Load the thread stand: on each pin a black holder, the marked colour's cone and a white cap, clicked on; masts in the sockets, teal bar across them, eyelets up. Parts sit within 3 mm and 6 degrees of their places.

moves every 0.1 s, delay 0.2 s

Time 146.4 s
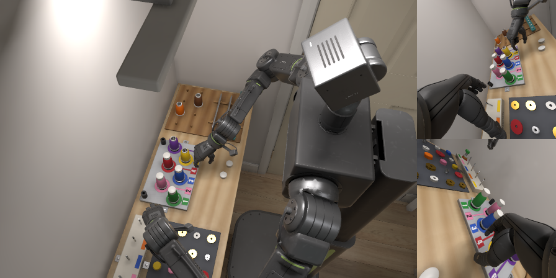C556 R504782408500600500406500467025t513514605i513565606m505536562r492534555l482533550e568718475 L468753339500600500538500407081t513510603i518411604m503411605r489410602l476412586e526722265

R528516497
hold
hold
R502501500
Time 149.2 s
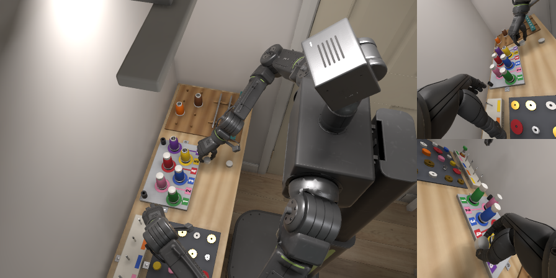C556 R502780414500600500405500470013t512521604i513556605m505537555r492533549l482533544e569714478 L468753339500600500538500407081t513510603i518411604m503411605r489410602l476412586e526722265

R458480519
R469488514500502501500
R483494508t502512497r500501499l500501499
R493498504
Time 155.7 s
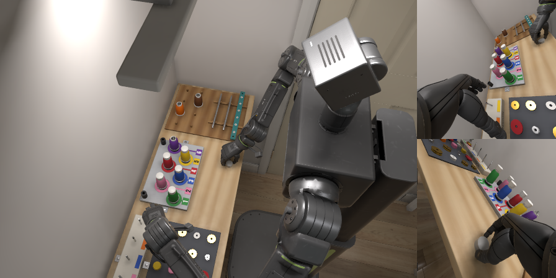C556 R527798418501600500403501476016t513519605i513560606m505537562r492534555l482533550e586716479 L468753339500600500538500407081t513510603i518411604m503411605r489410602l476412586e526722265

Rt500503499i501495499
Rt500508498i501492498m500500498r500500499l500500499
Rt501513496i502488496m500500497r500500497l501500498
R500498500
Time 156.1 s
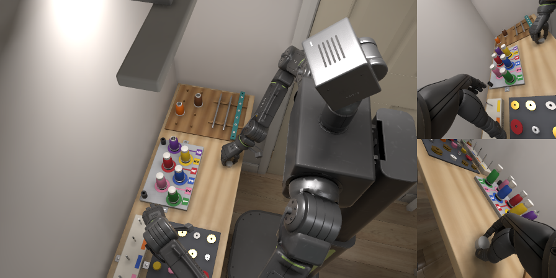C556 R527798418501600500403500476013t513521605i513557606m505537562r492534555l482533550e586716479 L468753339500600500538500407081t513510603i518411604m503411605r489410602l476412586e526722265

R497491501t501514496i502487496m500500497l501500498
R492482503t501513497m500500497r500500498l501500498
R477472508r500500498
R462467513500501500500e479484510
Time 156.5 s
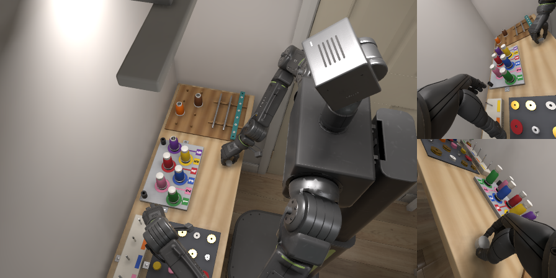C556 R526797419501600500403500476011t513522604i513556605m505537559r492533552l483533548e585716479 L468753339500600500538500407081t513510603i518411604m503411605r489410602l476412586e526722265

R450467516m500500497r500500498l500500498e472484508
R444470518e469486506
R441473519500501501500e468488503
R440474519500501501500m500501498r500501498l500501498
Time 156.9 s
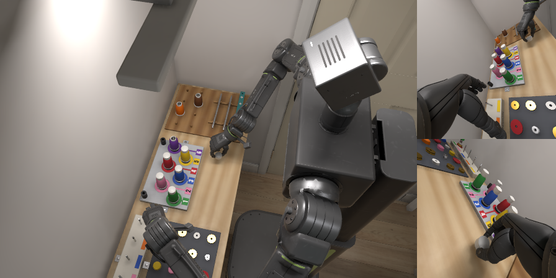C556 R513786423501600500403501477012t513522604i513556605m505537556r492533550l483533546e580711482 L468753339500600500538500407081t513510603i518411604m503411605r489410602l476412586e526722265

R439474519
R439475520
R439475520500501500500
R442477519r499501499l500501499
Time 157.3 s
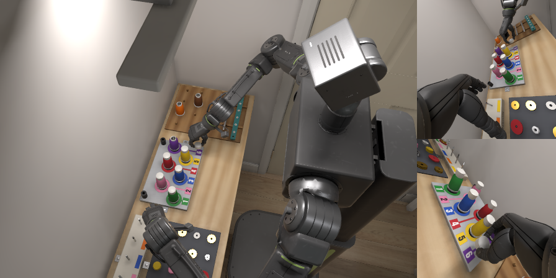C556 R492778430501600500403500478012t513522604i513556605m505538553r492534548l482534543e569707483 L468753339500600500538500407081t513510603i518411604m503411605r489410602l476412586e526722265

R452483516
R464490511500501501500
R479496507
hold
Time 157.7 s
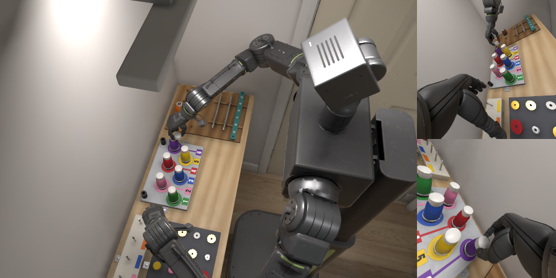C556 R473771436501600500402501479012t513522604i513556605m505538553r491535547l482535543e557704480 L468753339500600500538500407081t513510603i518411604m503411605r489410602l476412586e526722265

R498499501
hold
hold
R503503499
R504506499
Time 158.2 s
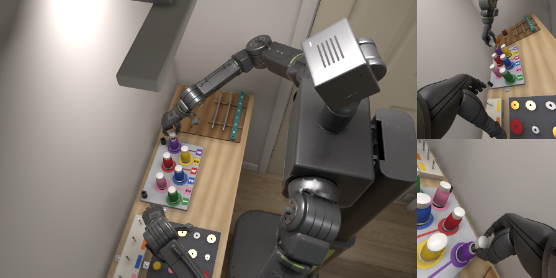C556 R469771438500600499402500479012t513522604i513556605m505538553r491535547l482535543e554704479 L468753339500600500538500407081t513510603i518411604m503411605r489410602l476412586e526722265

R504509499
R502510500t501509498i500490498r500501500
R502511500t500503499i500497499
R501509500t500499500i500501500r500499500
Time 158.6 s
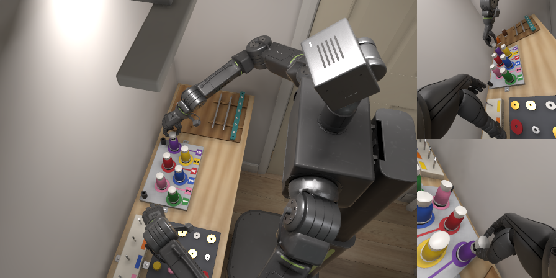C556 R470773437500600500402500479012t513522604i513556605m505538553r491535547l482535543e555705479 L468753339500600500538500407081t513510603i518411604m503411605r489410602l476412586e526722265

R501506500i501501500r500499500
Rt500498500i501501500
Rt500498500i501502500
Rt500494500i500506500m500500501r500500501l500500501
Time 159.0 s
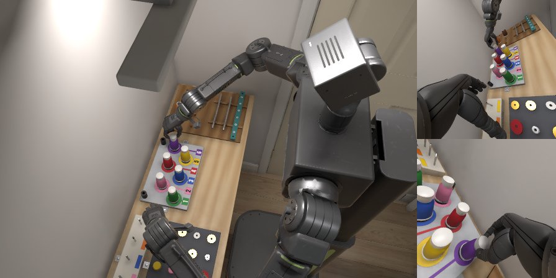C556 R470776437500600500402500479014t513521605i513558606m505538553r491535547l482535543e554707478 L468753339500600500538500407081t513510603i518411604m503411605r489410602l476412586e526722265

Rt500493500i500507500m500499505r500500503l500499503
Ri499505500m500500505r500501504l500498505
Rm500500505r500499505l500499503
R501497499t500499500m500500505r500500503
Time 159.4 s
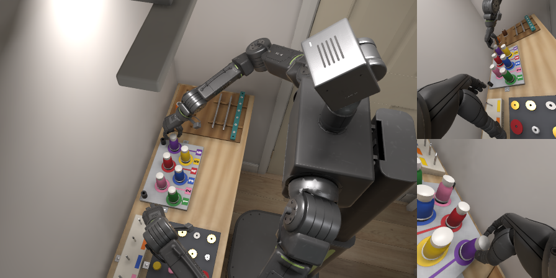C556 R470776437500600500402500479021t513516605i513563606m505537554r492534548l482535543e554707478 L468753339500600500538500407081t513510603i518411604m503411605r489410602l476412586e526722265

R501489499r500500503l500500501
R499481499r500500502
R492482498m500500501
R485488497r500500501l501500501e486495495
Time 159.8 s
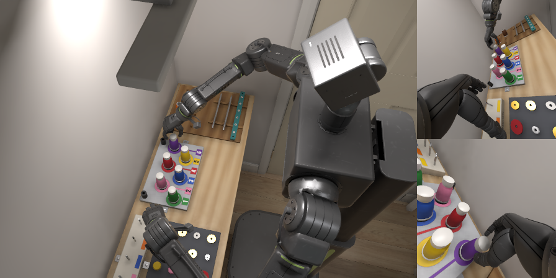C556 R470775437500600500402500479025t513513604i513565606m505537561r492534553l482533547e555706478 L468753339500600500538500407081t513510603i518411604m503411605r489410602l476412586e526722265

R482497496r500500501l501500501e482497492
R482502496e483501490
R488507497l500500501
R495510498l500500502
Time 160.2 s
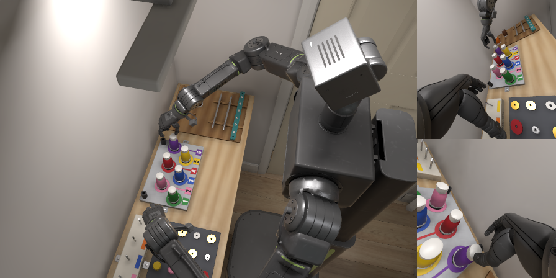C556 R466771436500600500402500479025t513513604i513565606m505537562r492534555l482533548e551705477 L468753339500600500538500407081t513510603i518411604m503411605r489410602l476412586e526722265

R500513500
R502514500
R502514500t500501500
hold
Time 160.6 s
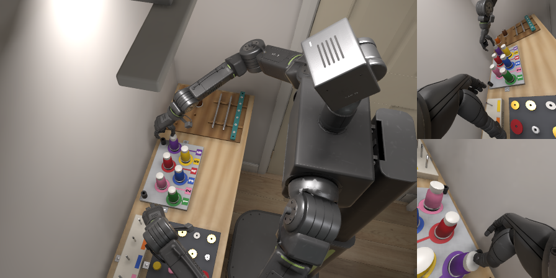C556 R463773436500600499402500479026t513513604i513565606m505537562r492534555l482533550e548706475 L469753339500600500538500407081t513510603i518411604m503411605r489410602l476412586e526722265

R501513502
hold
R502513502
Rt502502502
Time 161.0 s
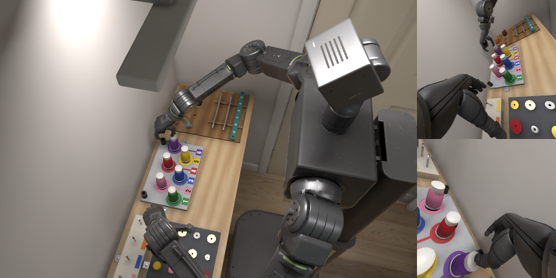C556 R463773435501600500402501479026t511513604i513565606m505537562r492534555l482533550e547706474 L469753339500600500538500407081t513510603i518411604m503411605r489410602l476412586e526722265

R502509502
R502503502
R502495502t502502501
R502487501
R502478500
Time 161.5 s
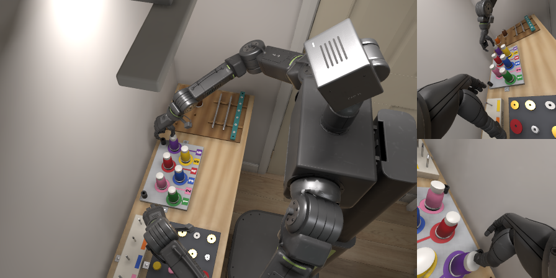C556 R463773436502600500402502479025t512513605i513565606m505537562r492534555l482533550e547706475 L469753339500600500538500407081t513510603i518411604m503411605r489410602l476412586e526722265

R502472499t500500499
R502476499
hold
R501494500t499499500
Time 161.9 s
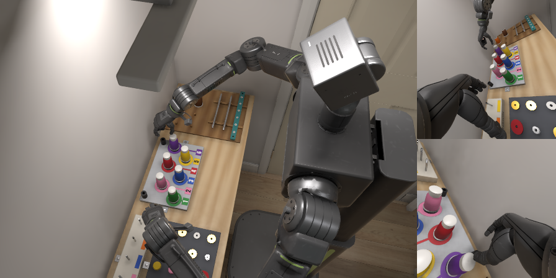C556 R463768436500600500402500479024t514515605i513565606m505537562r492534555l482533550e549704477 L468753339500600500538500407081t513510603i518411604m503411605r489410602l476412586e526722265

hold
hold
hold
hold
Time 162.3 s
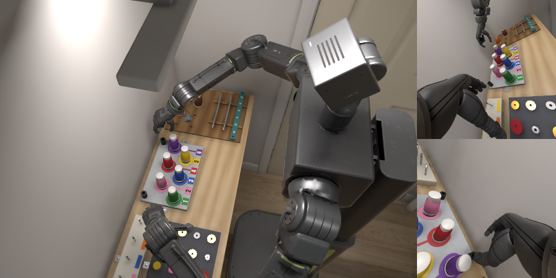C556 R463764436500600500402500479025t513514605i513565606m505537562r492534555l482533550e549702477 L468753339500600500538500407081t513510603i518411604m503411605r489410602l476412586e526722265

Rt500497501i500504501m500500505r500499502
R501500500t500489501i502512501m499503520r500499513l501498506
Rt500481500i504520500m498522537r498510535l500501524
Rt500480498i505519498m498542537r497538545l497523539
Rm499549524r497550534l494547533
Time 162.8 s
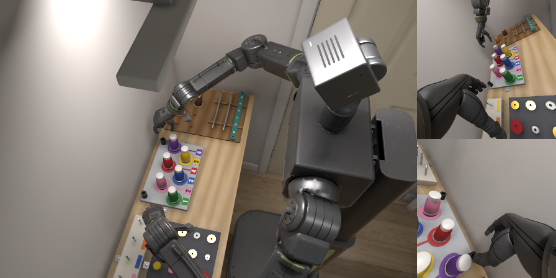C556 R463764436500600500402500479030t513510605i513570607m505536568r492533558l482533551e549702477 L468753339500600500538500407081t513510603i518411604m503411605r489410602l476412586e526722265

Rt500493498i502506498m500531507r499547514l494554512
Rm500517500r501523501l496536497
Rr501512498l500513495
Rl500505498
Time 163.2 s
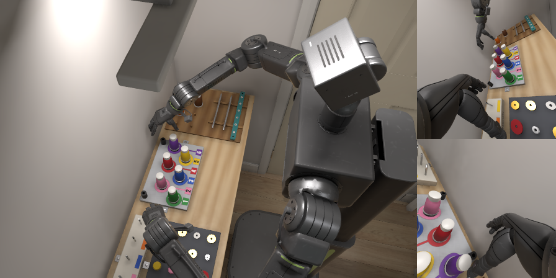C556 R463764436500600500402500479081t512491604i518588605m503583606r489578604l478572592e549702477 L468753339500600500538500407081t513510603i518411604m503411605r489410602l476412586e526722265

Rt500503501i499500500m500498500r500501499l500501499
R506498504500502500500t500511501i500495500m500492500r500493500l500497502
R514496510500504500500t500516501i500490500m500487500r500488500l500492504
R528500521500506500500m500488500r500488500l500493504
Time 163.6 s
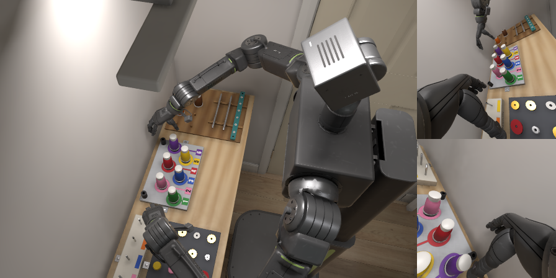C556 R463764436500600500402500479081t512490603i518586605m503589605r490589602l477587586e549702477 L468753339500600500538500407081t513510603i518411604m503411605r489410602l476412586e526722265

R541506532499507500500t500511500m500488500r500488500l500493503
R551512540499508500500t500512500i500494499m500488500r500488500l500492502
R555516543499509500500t500514500i500489500m500488500r500488500l500490502
R556518543499509500500t500512500i500488500m500488500r500488500l500488501
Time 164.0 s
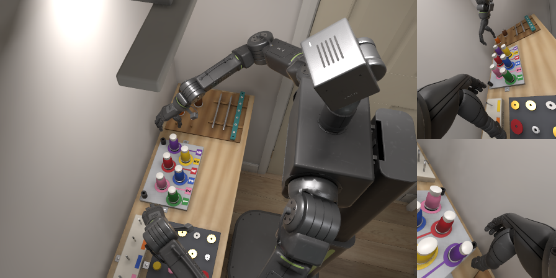C556 R470764442500600499401500485056t513506604i518576606m503574605r490575602l477579590e557701482 L468753339500600500538500407081t513510603i518411604m503411605r489410602l476412586e526722265

R556519543498510500500t500503500i500488500m500495500r500495500l500488500
R556519543498510500500t500503500i500495500m500495500r500495500l500490500
R556519543499510499500i500494500m500497500r500497500l500497500
R556519543499510499500t500503499i500499499m500499500l500498500
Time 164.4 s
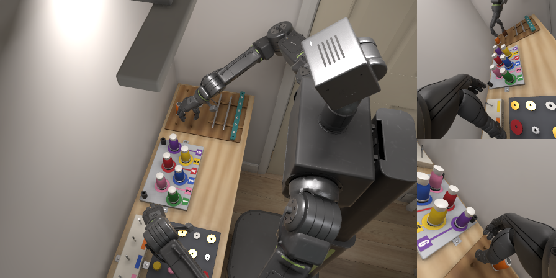C556 R489770457499600498400499496030t512519605i518563606m503561605r490561602l477565592e575696488 L469753339500600500538500407081t513510603i518411604m503411605r489410602l476412586e526722265

R556519542499510499500t500499500i500499500m500499500r500499500
R556519542499509500500t500502500i500498500r500499500
R555520542499508500500t501506499i500496500m500498500
R548520536499507500500t500501500i500499500m500499500
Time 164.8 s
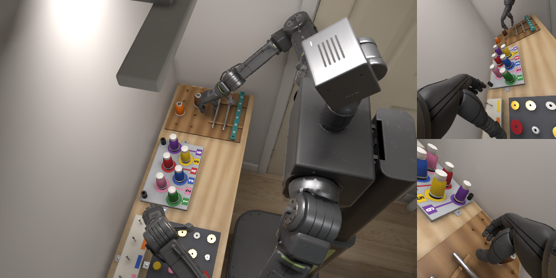C556 R508777471499600496400500508026t513521604i518559605m503559605r490559602l477560592e588688491 L469753339500600500538500407081t513510603i518411604m503411605r489410602l476412586e526722265

R537518527499507499500
R524513516i500501500
hold
R505502502500501500500
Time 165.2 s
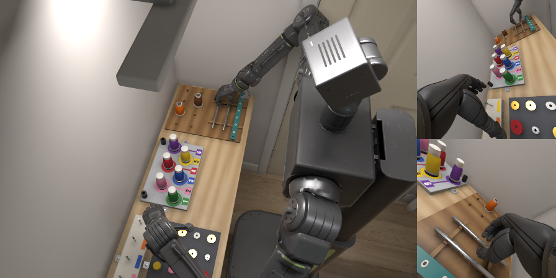C556 R524784484499600495401500517022t513523604i518557605m503557605r490558602l477560592e595683491 L469753340500600500538500407081t513510603i518411604m503411605r489410602l476412586e526722265

hold
hold
hold
R502507497500502500500
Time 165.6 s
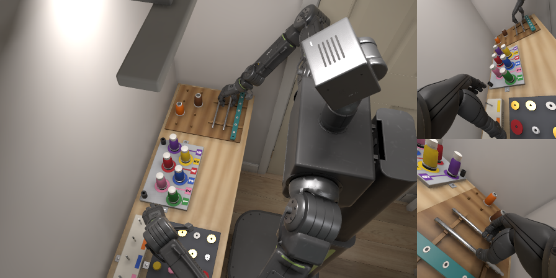C556 R527786486499600494402500519024t513521604i518558605m503557605r490558602l477560592e595683491 L468753340500600500538500407081t513510603i518411604m503411605r489410602l476412586e526722265

R502515495500503500500t500503500i500498500m500497500r500497500l500497500
R502522494i500499500m500499500r500496500l500496500
R502523496t500505499i500498500
R502518497t500500499e494514498
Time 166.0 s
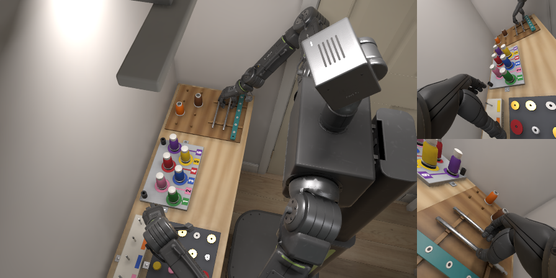C556 R528789485499600494402500521022t513522604i518557605m503556605r490557602l477559592e595685491 L468753339500600500538500407081t513510603i518411604m503411605r489410602l476412586e526722265

R501512499t500503499i500498500m500498500e496511498
Rt500500501e497505499
R501502499t500501500m500499500
Rt500502500i500498500m500499500
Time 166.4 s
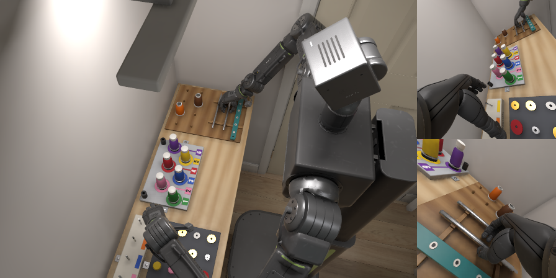C556 R528795485499600494402500522018t513525604i518555605m503555605r490554602l477556592e594690490 L468753340500600500538500407081t513510603i518411604m503411605r489410602l476412586e526722265

Rt500502500i500496500m500496500r500497500l500497500
Rt500503501i500495500m500495500r500495500l500494500
Ri500495500m500495500r500495500
Rt500504500i500495500m500495500r500495500l501494500
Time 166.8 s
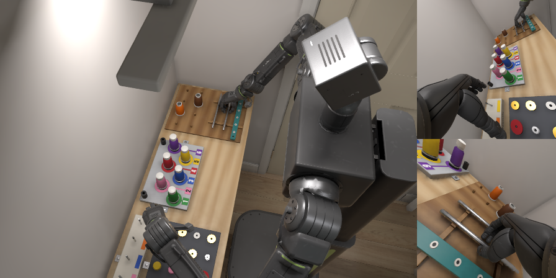C556 R528795484499600494402501522013t513527604i518552605m503553605r490553602l476555592e594691489 L468753339500600500538500407081t513510603i518411604m503411605r489410602l476412586e526722265

Rt500505500i500495500m500495500r500495500l501494500
Rt500501500i500497500m500495500r500495500l500494500
Rt500505498i500498499m500500499r500499499
Rt500507498m500500499r500498499
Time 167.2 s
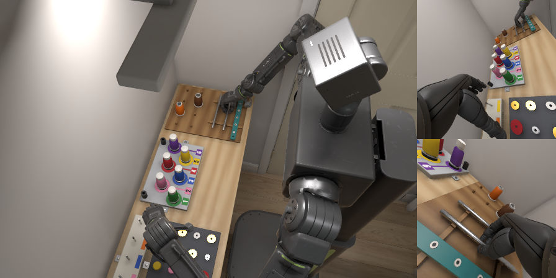C556 R528795484499600494402500522007t513528605i518548606m503548606r490547603l477547592e594691489 L468753339500600500538500407081t513510603i518411604m503411605r489410602l476412586e526722265

hold
Ri500498499r500499500
hold
hold
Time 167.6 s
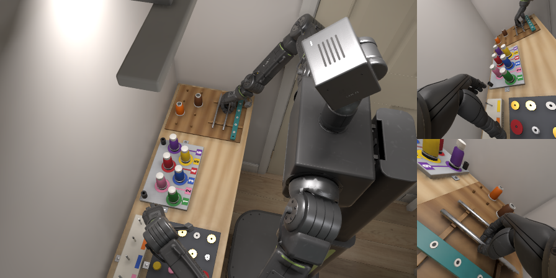C556 R528795484499600494402501522007t513529605i518548605m503549605r489548603l476544592e594691489 L468753340500600500538500407081t513510603i518411604m503411605r489410602l476412586e526722265

R501489500
R500477499
R498459496501500500500t500505498m500498499r501497499
R496447493502499501500
R493449490507495502500
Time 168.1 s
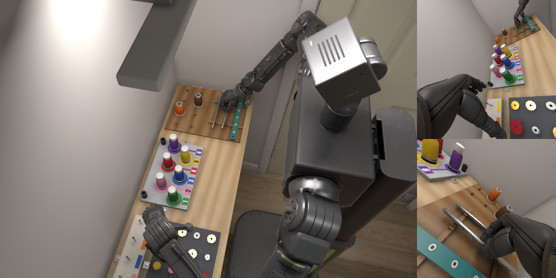C556 R528791484499600495402500522007t513529605i518549605m503549606r489547603l476544592e594688490 L468753340500600500538500407081t513510603i518411604m503411605r489410602l476412586e526722265

R491459487513491502500
R489468484517487503500
R488472482519486503500
R486474480519485503500
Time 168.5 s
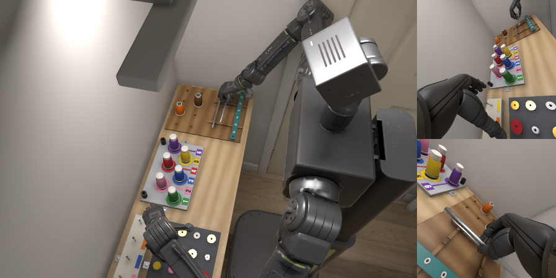C556 R525775481497600505401497515007t513529604i518549605m503548605r490546602l476544592e597677491 L469753339500600500538500407081t513510603i518411604m503411605r489410602l476412586e526722265

R485475479519485504500
R485476479519485504500
R485477479519486504500
R484478479519486504500
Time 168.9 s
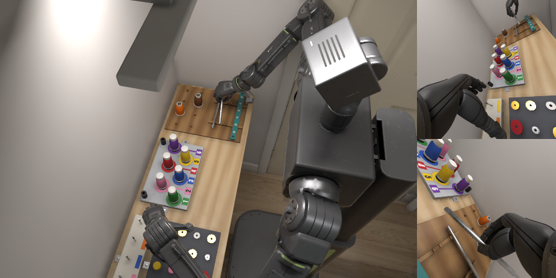C556 R519766476491596526400492497007t513529604i518549605m503548605r490546602l476544592e597675491 L468753340500600500538500407081t513510603i518411604m503411605r489410602l476412586e526722265

R484478480520486503500
R485479479520485503500
R485480479520485503500
R485481478519485504500
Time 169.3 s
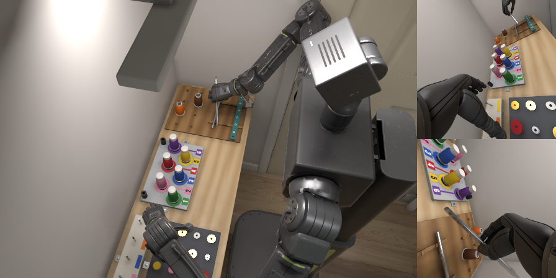C556 R513758469482587545403491478007t513529604i518549605m503548605r490546602l476544592e595678491 L468753339500600500538500407081t513510603i518411604m503411605r489410602l476412586e526722265

R484483478519486504500
R484484478519486504500
R483486477519485504500
R479486472518485506500
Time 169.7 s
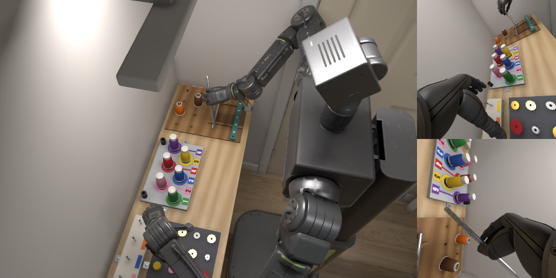C556 R507752463469574560409494460007t513529604i518549605m503548605r490546602l476544592e593684491 L468753339500600500538500407081t513510603i518411604m503411605r489410602l476412586e526722265

R473486465516484508500
R467488457514483510500e472536490
R463491452513483511500
R460495448513482512500
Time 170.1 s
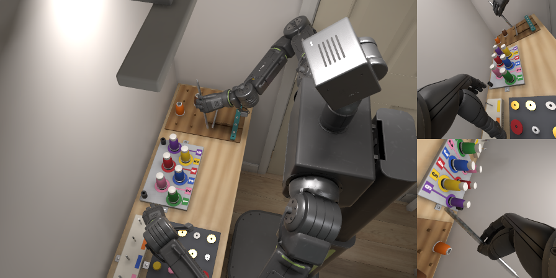C556 R499747453453558566418499443007t513529604i518549605m503548605r490546602l476544592e588693489 L469753339500600500538500407081t513510603i518411604m503411605r489410602l476412586e526722265

R460498446512482512500
R459500445512482512500
R459501445512482512500
R459501445512481512500
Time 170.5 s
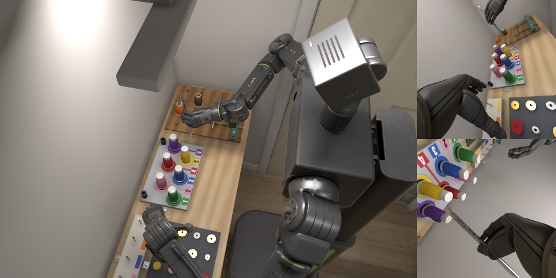C556 R484745436433541562432498427007t513529604i518549605m503548605r490546602l476544592e576707484 L468753339500600500538500407081t513510603i518411604m503411605r489410602l476412586e526722265

R459501445512481512500e461522471
R459501445511481512500e460517471
R459502445511483511500
R460502444508487508500
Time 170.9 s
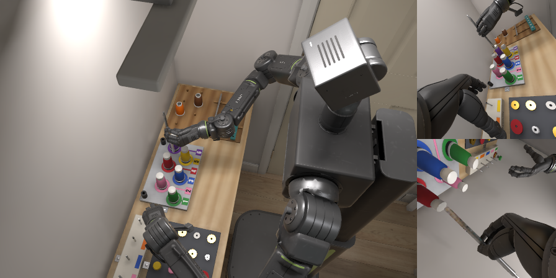C556 R469744417417521551448502414007t513529604i518549605m503548605r490546602l476544592e563718474 L468753339500600500538500407081t513510603i518411604m503411605r489410602l476412586e526722265

R461502443
R463503441502496502500
R465507443e461510447
R473525454e474512451
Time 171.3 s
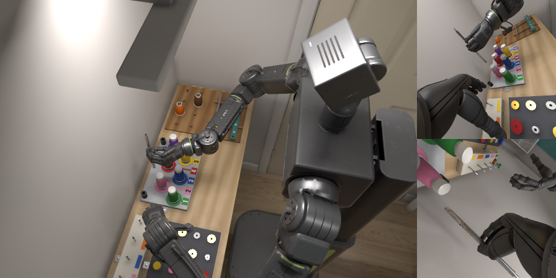C556 R454745397409509540460506409007t513529604i518549605m503548605r490546602l476544592e549724462 L468753339500600500538500407081t513510603i518411604m503411605r489410602l476412586e526722265

R483542470
R492548485
R499542495
R501527500
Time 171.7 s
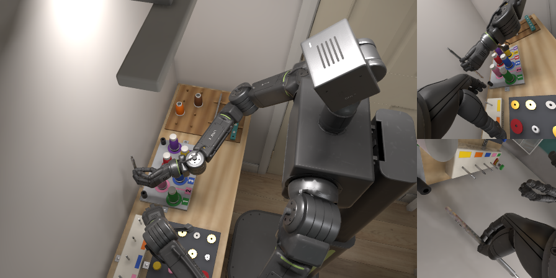C556 R445753382409508540461506408007t513529604i518549605m503548605r490546602l476544592e539728445 L468753339500600500538500407081t513510603i518411604m503411605r489410602l476412586e526722265

R502513501
R501504501499500499500
Rt498504499i500496499
hold
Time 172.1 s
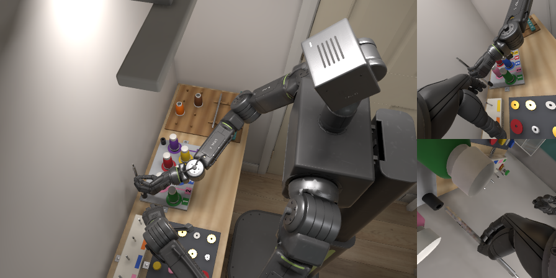C556 R445762382408509539461506408007t513529604i518549605m503548605r490546602l476544592e541732439 L468753339500600500538500407081t513510603i518411604m503411605r489410602l476412586e526722265

hold
hold
hold
R501498502
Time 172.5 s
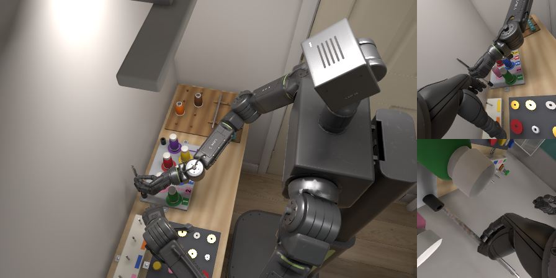C556 R445763382409509539461506408007t513528605i518548605m503548605r490546602l476544592e541732439 L468753339500600500538500407081t513510603i518411604m503411605r489410602l476412586e526722265

hold
hold
hold
hold
R501501501502500501500
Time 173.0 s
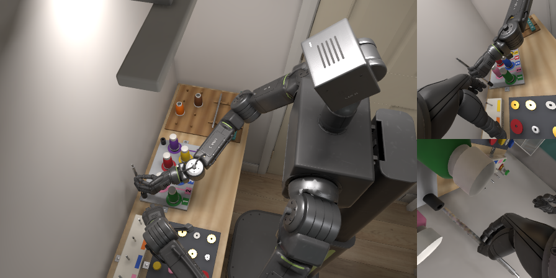C556 R445762382409510539461506408007t513528605i518548605m503548605r490546602l476544592e541732439 L468753339500600500538500407081t513510603i518411604m503411605r489410602l476412586e526722265

R502503500503500502500
R502506500t500505499i499497499
R502507500
R502508500
R501507500
